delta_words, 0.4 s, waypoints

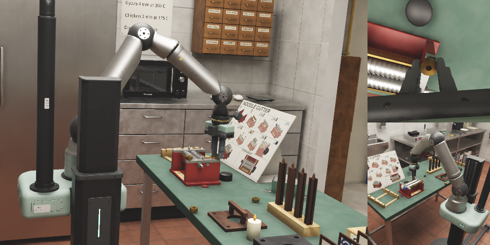R 157 444 1767, 0 100 0, 66 0 -75, 23. Camera 1407, 1 18 98, 100 -7 0

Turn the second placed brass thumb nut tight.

R right 0 cw 23 close 23
